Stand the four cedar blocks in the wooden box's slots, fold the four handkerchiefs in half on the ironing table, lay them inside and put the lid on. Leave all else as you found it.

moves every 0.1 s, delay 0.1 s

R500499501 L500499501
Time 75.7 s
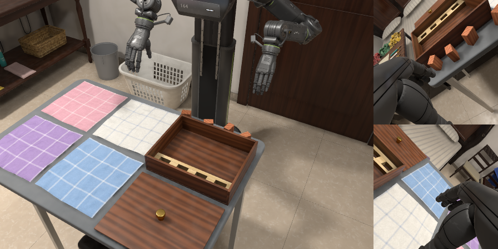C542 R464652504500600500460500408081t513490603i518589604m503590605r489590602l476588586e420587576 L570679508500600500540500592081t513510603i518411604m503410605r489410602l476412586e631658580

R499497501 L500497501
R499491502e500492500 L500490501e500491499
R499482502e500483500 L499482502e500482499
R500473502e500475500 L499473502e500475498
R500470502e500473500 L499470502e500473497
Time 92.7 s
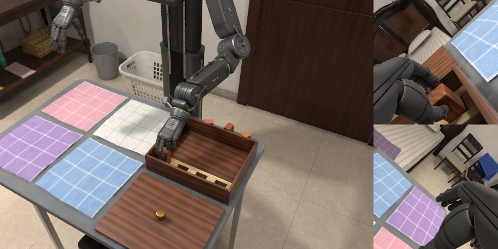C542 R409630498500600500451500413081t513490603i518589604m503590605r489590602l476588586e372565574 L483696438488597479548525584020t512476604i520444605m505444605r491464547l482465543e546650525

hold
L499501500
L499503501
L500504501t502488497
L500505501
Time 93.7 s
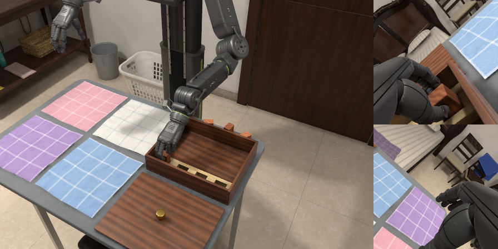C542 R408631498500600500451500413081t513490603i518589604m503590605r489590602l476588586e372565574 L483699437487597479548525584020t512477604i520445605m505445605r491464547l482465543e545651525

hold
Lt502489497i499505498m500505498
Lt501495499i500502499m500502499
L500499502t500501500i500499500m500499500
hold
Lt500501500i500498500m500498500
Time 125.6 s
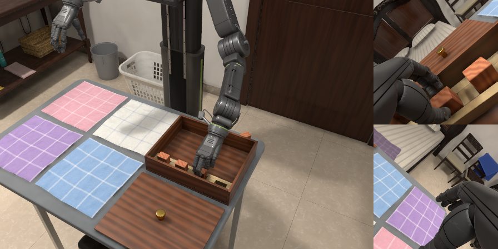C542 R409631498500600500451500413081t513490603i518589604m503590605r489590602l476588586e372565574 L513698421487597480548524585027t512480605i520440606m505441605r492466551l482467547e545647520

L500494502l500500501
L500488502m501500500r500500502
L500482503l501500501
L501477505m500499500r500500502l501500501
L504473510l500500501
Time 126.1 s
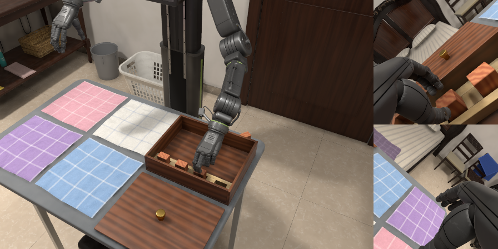C542 R409631498500600500451500413081t513490603i518589604m503590605r489590602l476588586e372565574 L513693421487597480548523585027t512480605i520440606m505441605r492466554l482467549e548646521

L508471515499499500500l500500501
L513478520500495500500r500501501l500500501
L517486523500490500500
L519493524500487500500
L521497524499485500500
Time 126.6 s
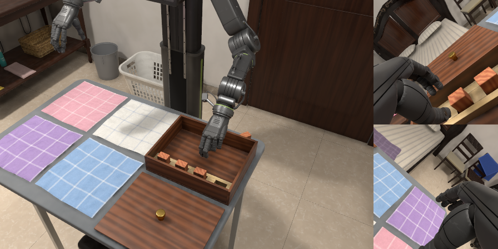C542 R409630498500600500451500413081t513490603i518589604m503590605r489590602l476588586e372565574 L519684429490597478539524589027t512480605i520440606m505440605r492466555l482467550e557648530

L521499524499484500500
L521500523499483500500
L522500523500483500500
L522499523500483500500
L522499524500483499500
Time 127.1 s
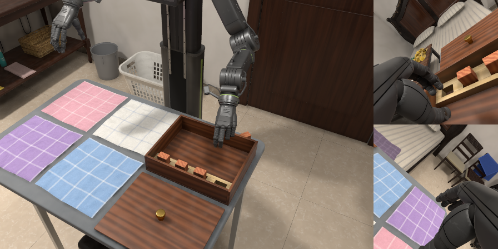C542 R409631498500600500451500413081t513490603i518589604m503590605r489590602l476588586e372565574 L529684439495597476515525596027t512480605i520440606m505440605r492467555l482467550e558654544

L521500524500484499500
L521500524499484499500
L521500524500484499500
L522500524500483499500
L522500523500483499500
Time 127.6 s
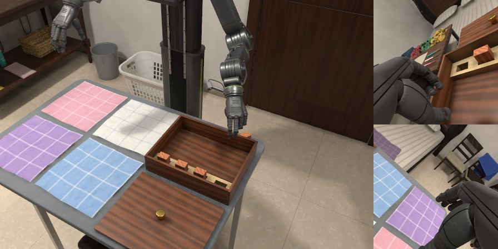C542 R409631498500600500451500413081t513490603i518589604m503590605r489590602l476588586e372565574 L540684450502597475490526596027t512480605i520440606m505440605r492467555l482467550e554659556

L522501523500483500500
L521500523500483500500
L520500523500484499500
L519501522500485499500
L516504518500487499500
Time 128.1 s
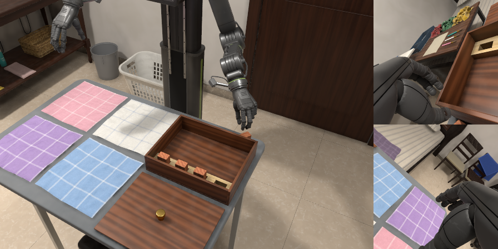C542 R408631498500600500451500413081t513490603i518589604m503590605r489590602l476588586e372565574 L550684459509597476466526590027t512480605i520440606m505440605r492467555l482467550e549663565

L512507514500490500500
L508512509500494500500
L504516506500497500500
L501516503
L500513502
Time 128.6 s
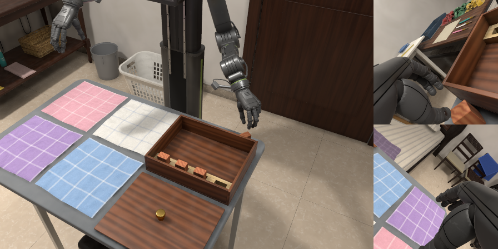C542 R408631498500600500451500413081t513490603i518589604m503590605r489590602l476588586e372565574 L554690463511597477457526586027t512480605i520440606m505440605r492467555l482467550e545664569

L500508501
hold
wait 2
Lt500502500i500499500m500499500
L500501501
L499504501
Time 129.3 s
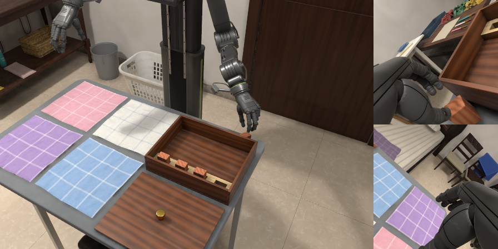C542 R408631498500600500451500413081t513490603i518589604m503590605r489590602l476588586e372565574 L554692463512597477457526586029t512482605i520440606m505440605r492467555l482467550e544664569

L499506500500499500500
L499506500e501500498
L500505500e504499499
L500506501e505498499
L500506501e503499499
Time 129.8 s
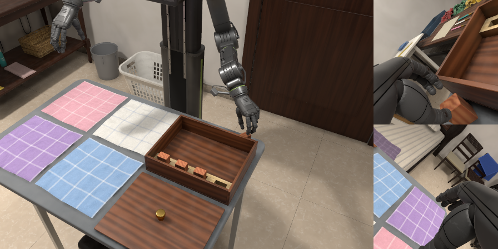C542 R408631498500600500451500413081t513490603i518589604m503590605r489590602l476588586e372565574 L554695463512597477456526586030t512482605i520439606m505439605r492467555l482467550e545664569

L500506501e503499499
L500506501e503499499
L500506501e503499499
L500506501e502499499
L500506501
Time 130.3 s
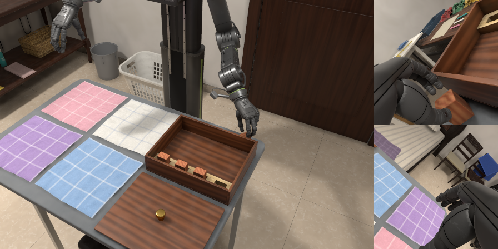C542 R408631498500600500451500413081t513490603i518589604m503590605r489590602l476588586e372565574 L554698463512597477456526586030t512482605i520439606m505439605r492467555l482467550e546664569

L500506501
L500506501
L500506501
L499505501
L499504501
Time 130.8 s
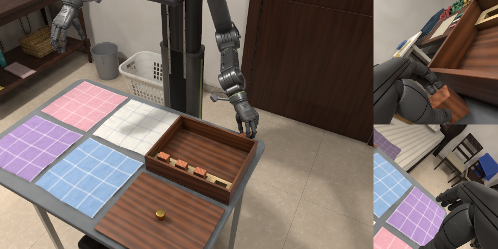C542 R408631498500600500451500413081t513490603i518589604m503590605r489590602l476588586e372565574 L554701463512597477456526586030t512482605i520439606m505439605r492467555l482467550e545664569

hold
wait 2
Lt500497500i500503500m500502500
Lt500494500i500506500m500505500
Li500506500
Lt500495500i500506500m500505500
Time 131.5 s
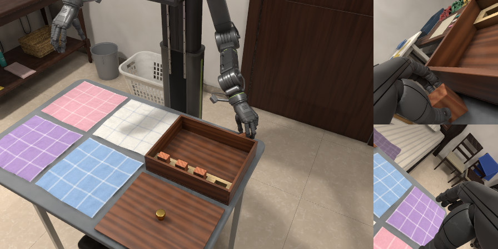C542 R408631498500600500451500413081t513490603i518589604m503590605r489590602l476588586e372565574 L553702463512597477456526586023t512479605i520444606m505443605r492467555l482467550e545664569

Lt500498499i500503499m500501499
Lt501492498i499504499m500503499r500500499l500500499
Lt501487496i499506498m500505498r500500497l500500498
Lt502485496i499507498l501500498
Li499508498m500506498r500500497l501500498
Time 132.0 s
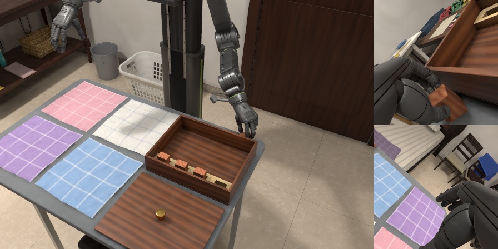C542 R408631498500600500451500413081t513490603i518589604m503590605r489590602l476588586e372565574 L553702463512597477456526586021t512477604i520445606m505444605r492467553l482467548e545664569

Ll501500498
Lr500500498l500500498
Lr500500498l500500498
hold
Lr500500498l500500498
hold
L500495501
L500490502r499499499l500499499
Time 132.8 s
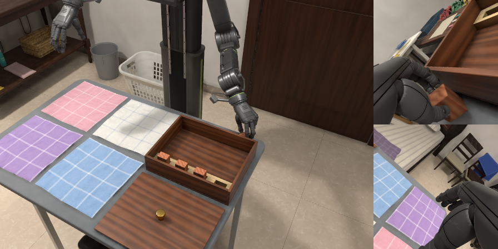C542 R408631498500600500451500413081t513490603i518589604m503590605r489590602l476588586e372565574 L553701463512597477456526586020t512477604i520445606m505444605r492467549l482467544e545664569

L500483502
L500478501
L501472501500503500500
L501468501500507500500r500499499l500499499
L501465501500511500500
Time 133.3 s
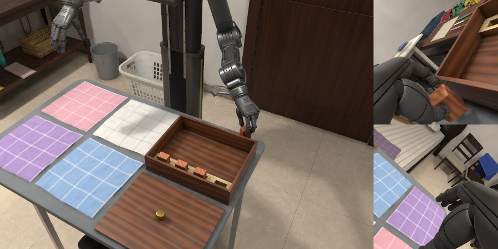C542 R408631498500600500451500413081t513490603i518589604m503590605r489590602l476588586e372565574 L554692463511597476459526588020t512477604i520445606m505444605r491466548l482466543e549662569

L500464500501514500500
L498466497501516500500
L496471492501516500500
L492480484500516500500e528483481
L488489477500516500500
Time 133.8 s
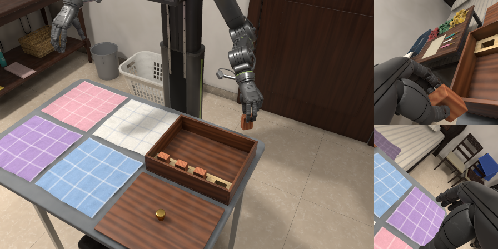C542 R409630498500600500451500413081t513490603i518589604m503590605r489590602l476588586e372565574 L552678460506597476481525595020t512477604i520445606m505444605r492465547l482465542e563655565

L486495472500516500500
L484498469500516500500
L483500467500517500500
L483501467501517501500
L483500467501517501500
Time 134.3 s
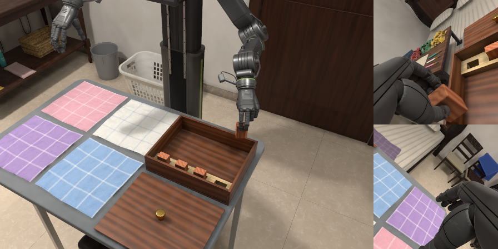C542 R409631498500600500451500413081t513490603i518589604m503590605r489590602l476588586e372565574 L545678445499597476506524597020t513477604i520445606m505444605r492465547l482465542e569649550

L483500467500516501500
L483500467500516500500
L483501467500516500500
L484501467500516500500
L484501467500516501500
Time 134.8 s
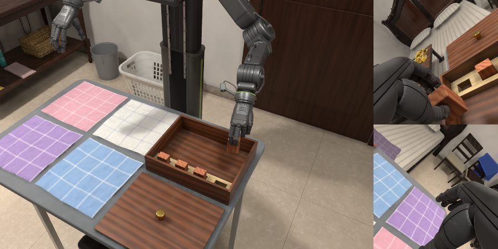C542 R409631498500600500451500413081t513490603i518589604m503590605r489590602l476588586e372565574 L536679428493597479533522592020t513477604i520445606m505445605r492465547l482465542e569640532

L484502468500515501500
L485505470500513500500
L486511475499509500500
L488516480499506500500
L490519485
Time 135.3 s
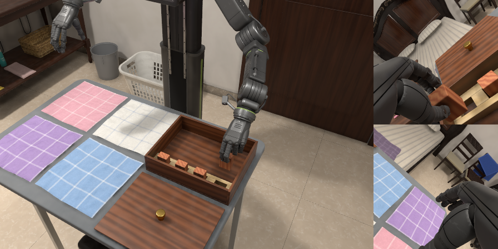C542 R409631498500600500451500413081t513490603i518589604m503590605r489590602l476588586e372565574 L531683417489597481547522586020t513477604i520445606m505445605r492465547l482465542e558637518

L492518489
L493516492
L495512494
L497507497
hold
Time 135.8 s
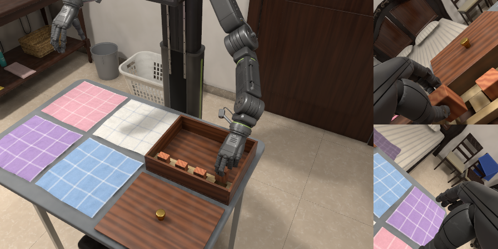C542 R409631498500600500451500413081t513490603i518589604m503590605r489590602l476588586e372565574 L528690412489597480547523585020t513477604i520445606m505445605r492465547l482465542e549637512

hold
hold
L500499502
L499501502
L499503501499499501500
L499505501
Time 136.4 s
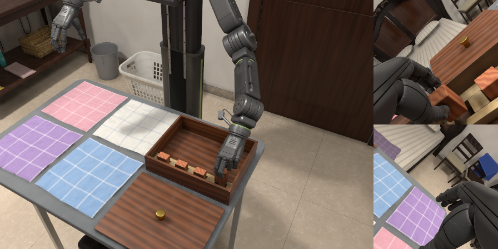C542 R409630498500600500451500413081t513490603i518589604m503590605r489590602l476588586e372565574 L528691412489597480547523585020t513477604i520445606m505445605r492465547l482465542e548638512

L499505501
L499505501
L499505501499500500500
L499505501
L499505502
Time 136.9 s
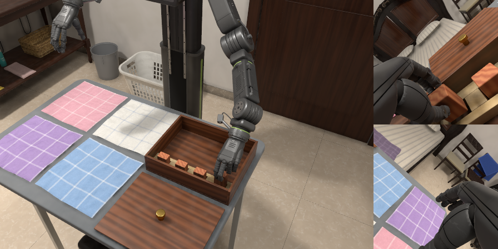C542 R409631498500600500451500413081t513490603i518589604m503590605r489590602l476588586e372565574 L528695412488597479546524585020t513477604i520445606m505445605r492465547l482465542e546638511

L499505502
L499505501
L499505501
L499504501
L500503502
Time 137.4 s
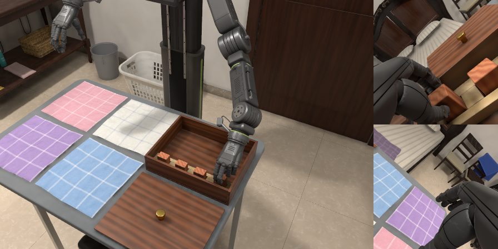C542 R409631498500600500451500413081t513490603i518589604m503590605r489590602l476588586e372565574 L527698411488597479546524585020t513477604i520445606m505445605r492465547l482465542e543638510

hold
hold
L499499502
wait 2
L500498503t501490498i499505499m500504499r500499500
Lt500497500i500502500m500501500
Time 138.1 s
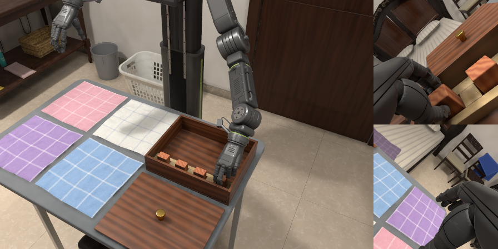C542 R409631498500600500451500413081t513490603i518589604m503590605r489590602l476588586e372565574 L528698411488597479546524585020t513478604i520445606m505445605r492465547l482465542e543638510

L501498504t500501500i500499500m500499500r500501500
Lt500501500i500499500m500499500r500501500
Lt500501500i500498500m500498500
L500497502t500502500i500497500m500497500
hold
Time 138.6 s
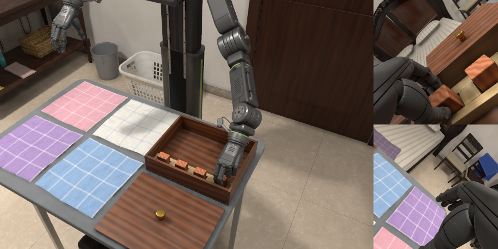C542 R409630498500600500451500413081t513490603i518589604m503590605r489590602l476588586e372565574 L528698412488597479546524585025t512480605i520443606m505442605r492465547l482465542e543638511

Lt500501500i500497500m500499500r500500502l500501502
Lr500502502l501502502
Li500499500r500501504l500501504
hold
Li500501500l500500502
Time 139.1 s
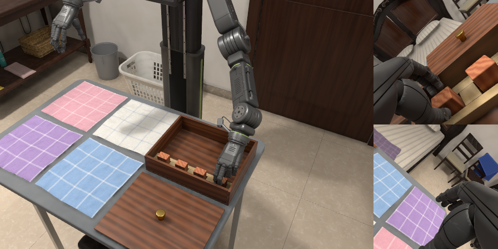C542 R409631498500600500451500413081t513490603i518589604m503590605r489590602l476588586e372565574 L528698412488597479546524585028t512481605i520440606m505441605r492467550l482467546e544638511

R501501499500499500500 Lr500500502l500500501
R505505493499497500500e501512492 Ll500500501
R511512484498494500500e502523486 Lr500500502l500500501
R517519476496491500500e504537480 Lr500500502l500500501
R522527469496489500500e507551476 L499499502l501500501
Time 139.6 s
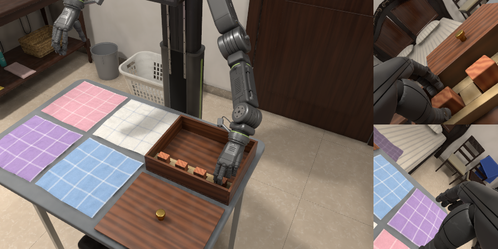C542 R412634493500600499457499410081t513490603i518589604m503590605r489590602l476588586e373572570 L528698412488597479546524585028t512481605i520441606m505441605r492467554l481467548e543638511

R525534466495489500500e511562475 Lr500500502l501501502
R526542465495490500500e516573478 Ll500500501
R524550469495492499500e521579482 Ll500500501
R520557475496495499500e525585491 Ll500500501
R514563483498498499500e529583498
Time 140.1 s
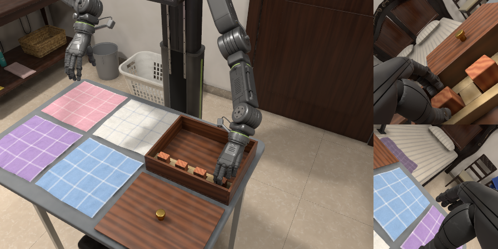C542 R422651478501600494469494405081t513490603i518589604m503590605r489590602l476588586e380603561 L528698412488597479546524585028t512481605i520441606m505441605r492467555l482467549e543638511

R509566492501500500500e531577505
R505565501503502501500e532567510
R503560508504502501500e529556512
R501549511504503501500e524542512
R500534510503502501500e517527509
